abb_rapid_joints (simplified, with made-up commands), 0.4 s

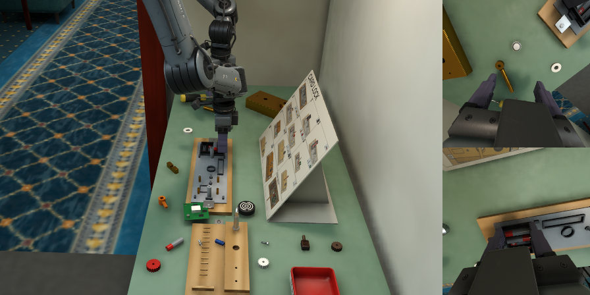R joints 17 8 -76 71 -40 -61 113, 226 29 44, 0 0 -100, 0 -100 0, 52. L joints -10 46 -38 110 -56 -57 43, 210 246 132, 0 0 -100, -87 -50 0, 77. Torso joints 742. Base. Camera 230 -1237 849, -1 84 -54, 100 2 2
T_ROB_R: MoveAbsJ [17.1,8.1,-76.4,70.9,-40.4,-61.0,112.5], v10, fine, tool0;
T_ROB_R: g_MoveTo 52.3;
T_ROB_L: MoveAbsJ [-9.7,45.9,-37.8,109.8,-56.4,-56.8,43.4], v10, fine, tool0;
T_ROB_L: g_MoveTo 77.3;
Set_torso [742.2];
Set_base [0.0,0.0,0.0];

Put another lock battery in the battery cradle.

T_ROB_R: MoveAbsJ [13.6,14.4,-70.7,83.5,-49.2,-66.7,119.7], v150, fine, tool0;
T_ROB_R: g_MoveTo 65.2;
T_ROB_L: MoveAbsJ [-9.7,45.8,-37.9,109.8,-56.3,-56.8,43.3], v10, fine, tool0;
Set_base [-0.1,-0.1,0.0];
